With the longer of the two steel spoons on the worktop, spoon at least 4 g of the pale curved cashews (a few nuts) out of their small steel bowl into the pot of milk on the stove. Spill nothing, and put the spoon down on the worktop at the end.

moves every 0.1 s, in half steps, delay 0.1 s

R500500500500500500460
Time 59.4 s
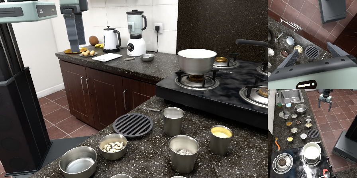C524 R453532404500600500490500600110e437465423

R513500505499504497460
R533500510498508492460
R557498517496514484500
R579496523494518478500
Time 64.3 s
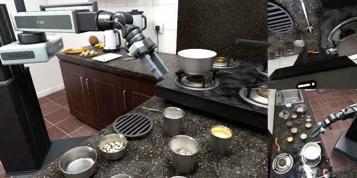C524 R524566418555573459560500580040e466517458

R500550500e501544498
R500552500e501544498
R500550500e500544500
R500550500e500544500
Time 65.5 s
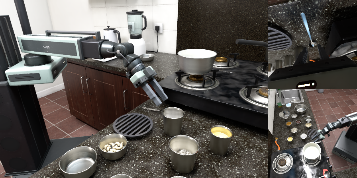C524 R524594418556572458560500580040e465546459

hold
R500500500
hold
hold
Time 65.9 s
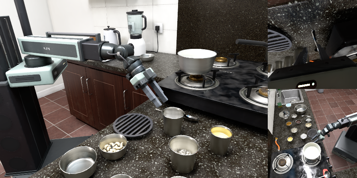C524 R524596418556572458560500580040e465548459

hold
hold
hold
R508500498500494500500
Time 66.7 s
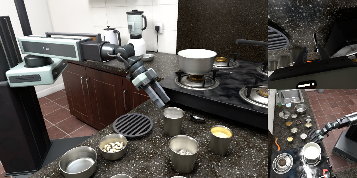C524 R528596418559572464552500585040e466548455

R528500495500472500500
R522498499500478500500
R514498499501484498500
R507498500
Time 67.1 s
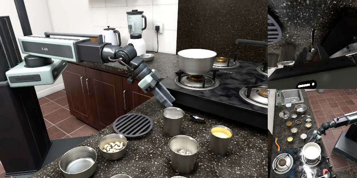C524 R534596417565572476535500594040e469548447

R501500498500498500500
R500500500
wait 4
R500502500
hold
R500504500
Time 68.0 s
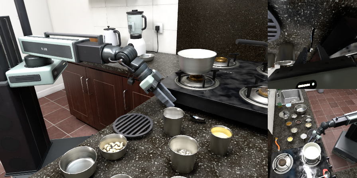C524 R535596417566572478531500595040e469548445

R499504502
R500506500
R500506500
R500506500
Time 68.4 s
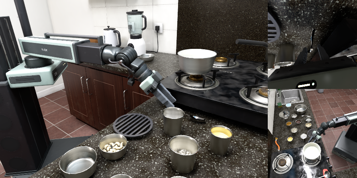C524 R534597417566572478531500595040e469549445

R500506500
R500508500
R500508500
R500506500
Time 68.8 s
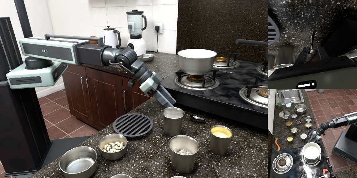C524 R534599417566572478531500595040e469550445

R500508500
R500510500
R500510500
R500510500
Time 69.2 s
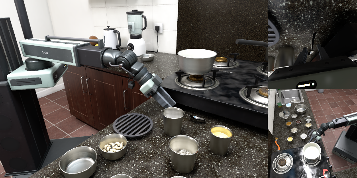C524 R534600417566572478531500595040e469552445

R500510500
R500510500
R500510500
R500510500
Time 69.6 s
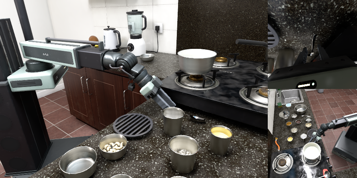C524 R535603417566572478531500595040e469554445

R500510500
R500510500
R500510500
R500510500
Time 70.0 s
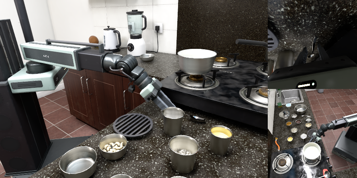C524 R535605417566572478531500595040e469557445

R500510500
R500510500
R500500500e500498500
hold
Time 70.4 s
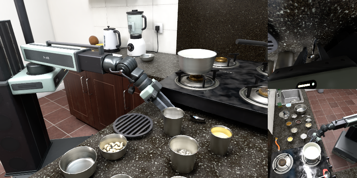C524 R534606417567571478531500595040e469559446

hold
hold
hold
R499500495
R494500490500502500500
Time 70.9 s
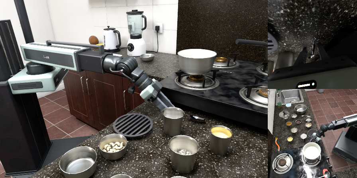C524 R535606417566572478531500595040e469558445

R492500486500504500500
R489500482
R490500481500504500500
R490500481
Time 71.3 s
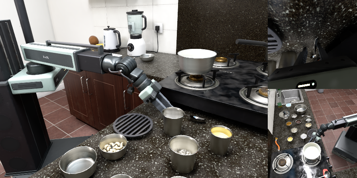C524 R533606414566572477533500594040e468558444

R489500482500504500500
R489500482
R492500486500502500500
R495500488500502500500
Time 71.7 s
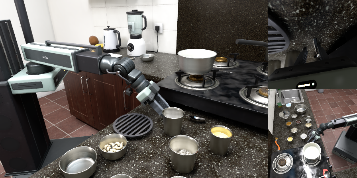C524 R531606410565572476535500594040e467558441

R504498493
R516498496498500499500
R529498498498496499500
R539498500498494499500
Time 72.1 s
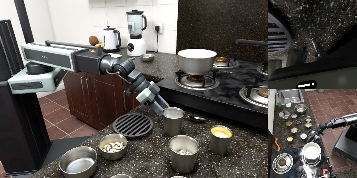C524 R532606409565571475536500593040e468558440

R544500500500494500500
R542502499502496501500
R533502498502496501500
R521500500
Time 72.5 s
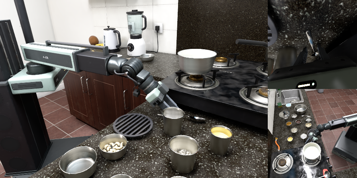C524 R541606408566572477532500595040e476558438

R503500499500500500500
hold
hold
hold
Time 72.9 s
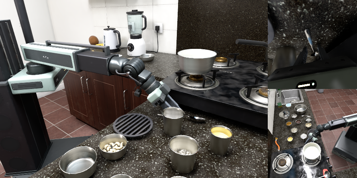C524 R541606408566572477532500595040e476558438

hold
R500500500500502500500
R500500500502504501500
R500500500502504501500
hold
R499500502
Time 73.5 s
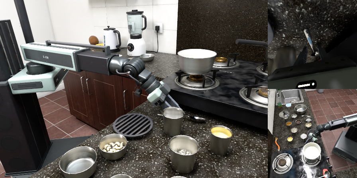C524 R541606408565572476534500594040e477558439

R499500502500500500460
hold
hold
hold
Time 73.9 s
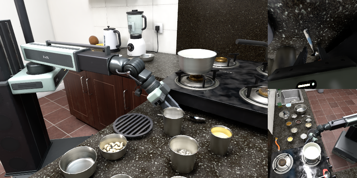C524 R541606408565572476535500594040e476558439

hold
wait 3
R502498501
R502488501e501488498
R500474500e501474498
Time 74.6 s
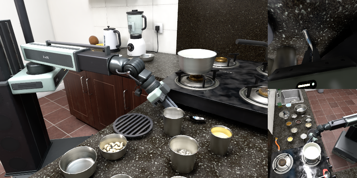C524 R541606409565572476535500594007e476558439

R498462499e499462497
R500452500e496458500
R500442500e492456502
R500442500e493456500
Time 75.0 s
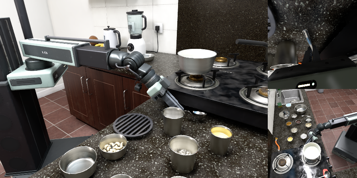C524 R541599408566572476535500594007e476551439

R500450500e498456499
R500450500e498458499
R500452500e498458499
R500450500e498456499
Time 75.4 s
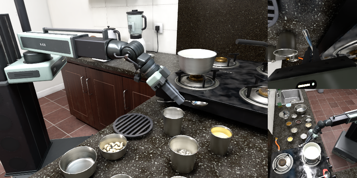C524 R541588408567571476534500594007e476541439

R500450500e498458499
R500448500e498456499
R500450500e498456499
R500450500e498456499
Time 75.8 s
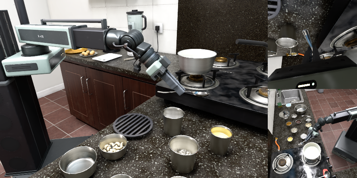C524 R541578408567571476535500594007e476531439

R500452500e498456499
R500458500e504456498
R500470500e504466498
hold
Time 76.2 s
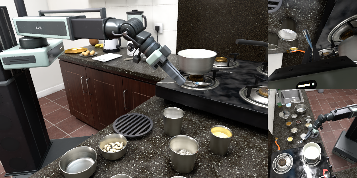C524 R541568408566571476535500594007e476521439

R500498500
hold
hold
R480500491500496500500
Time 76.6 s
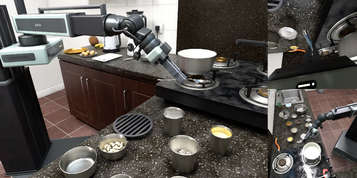C524 R541567408565572476535500594007e477519439

R457500478500494500500
R431500463501490503500
R415504455500486504500
R410504452499486502500
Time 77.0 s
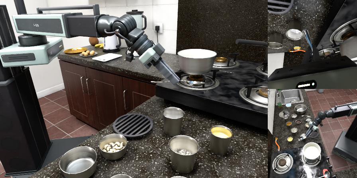C524 R532567404566572479530500595007e468518433

R408506451499486502500
R406506450500486504500
R409504450500486504500
R409504450500486504500
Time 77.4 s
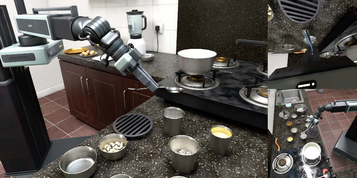C524 R512568393567573486519501598007e450519421

R409504450500486504500
R409506450500486504500
R409506450500486504500
R409506450500486504500
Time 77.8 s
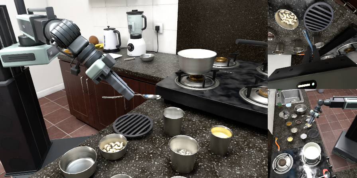C524 R492569382566575494508501600007e434519407

R409506450500486504500
R409504450500486504500
R412506452500486504500
R429506459498488503500
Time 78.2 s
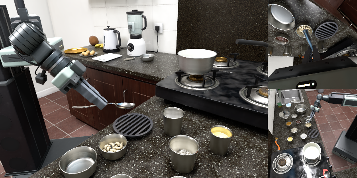C524 R472570371564576501497502600007e418519393

R452504472499492502500
R476502486
R491502495
hold
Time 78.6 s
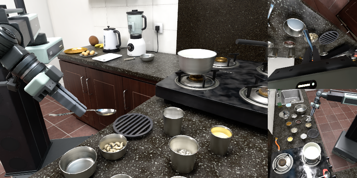C524 R460570365563577505490502600007e409518385

hold
hold
R502498501
hold
R500498500
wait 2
R498506499494500506500
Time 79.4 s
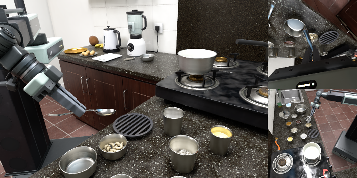C524 R460570365563577505491502600007e409518385

R497516498489500512500
R495524497483498518500
R493528496478498522500
R497528498476498525500
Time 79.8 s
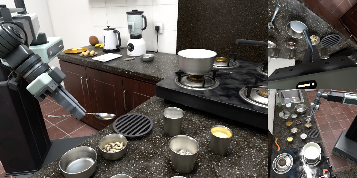C524 R459573364557582499489509599007e412518388

R497524498476498525500
R499520497476498525500
R501514498476498525500
R502510501476496525500
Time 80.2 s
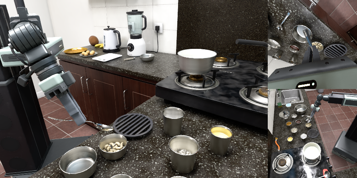C524 R459579363540590484485524596007e420518397

R503506502476496525500
R506502501477496528500
R506498501478498526500
R506492501480496527500
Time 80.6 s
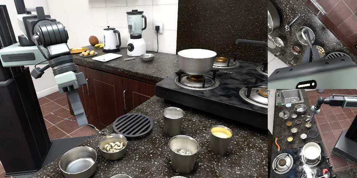C524 R459580364522592468476537590007e431518406

R508490502481494528500
R511492502485492530500
R511492497489492531500
R513492494494492534500
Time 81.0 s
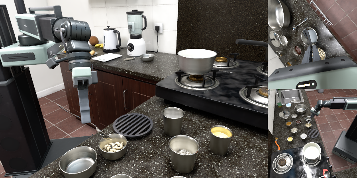C524 R461578364504590456463542583007e443518413

R515492495499490534500
R516494493502490533500
R515492490505490531500
R514494492506492526500
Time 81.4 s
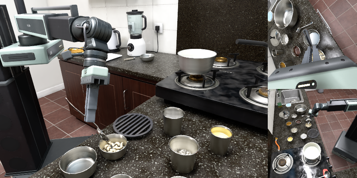C524 R464577362485587454448533579007e457518412

R510494494503496518500
R505496499501498510500
hold
hold
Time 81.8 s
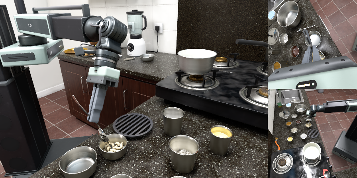C524 R467576361474585455440522577007e466518409

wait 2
R500500500
hold
R500502500
hold
R500504500
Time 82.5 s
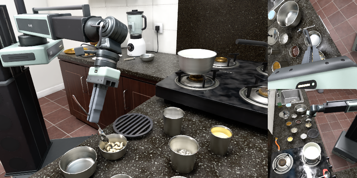C524 R466576361474586455440522577007e466518409

R500504500
R500506500
R500506500
R500506500
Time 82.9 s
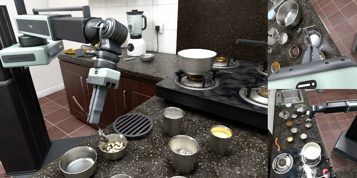C524 R466577361474586455440522577007e466519409

R500506500
R500508500
R500508500
R500508500
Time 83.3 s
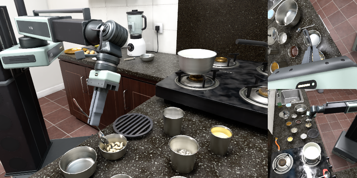C524 R466579361474586455440522577007e466521409

R500510500
R500510500
R500510500
R500510500
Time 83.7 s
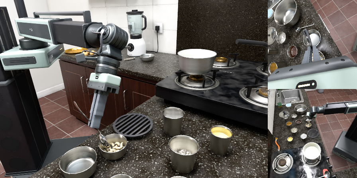C524 R466581361474586455440522577007e466523409

R500510500
R500510500
R500510500
R500510500
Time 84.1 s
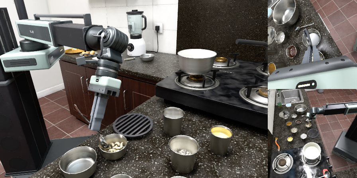C524 R466583361474586455440522577007e466525409

R499510502
R499508502
R500508500
R500508500
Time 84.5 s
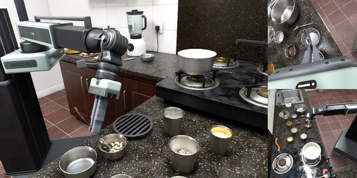C524 R466585361474586455440522577007e466527409

R500508500
R500496500e500498500
hold
hold
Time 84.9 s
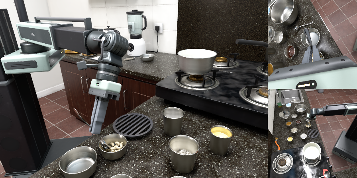C524 R466585361474585455440522577007e466528409

R500500500
hold
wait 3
R500502500
hold
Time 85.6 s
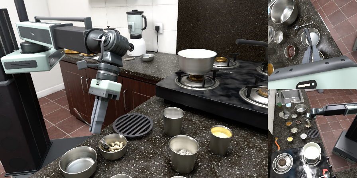C524 R467585361474586455440522577007e466528409

R500502500
hold
hold
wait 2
R500502500
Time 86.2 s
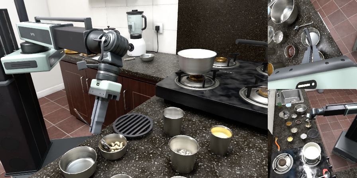C524 R467586361474586455440522577007e466528409

R500504500
hold
hold
hold
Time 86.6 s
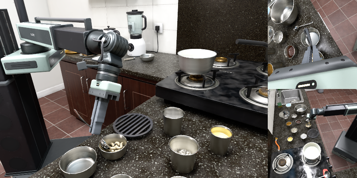C524 R466586361474585455440522577007e466529409

hold
hold
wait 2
R503500502
R507500504500500500500
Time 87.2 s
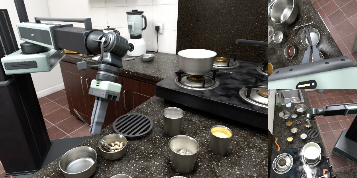C524 R466586361474585455440522577007e466529409

R509500508
R509500508
R508500507
R508500507
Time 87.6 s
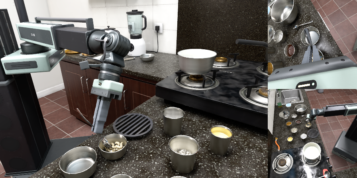C524 R468586363474585455440523577007e468529411

R507500508
R507500508
R508500507
R506500506
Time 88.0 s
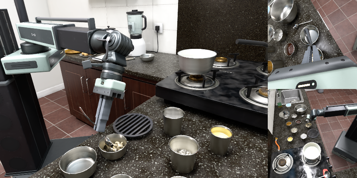C524 R469586364474585455440523577007e469529412

R506500506
R506500506
R508500507
R508500507
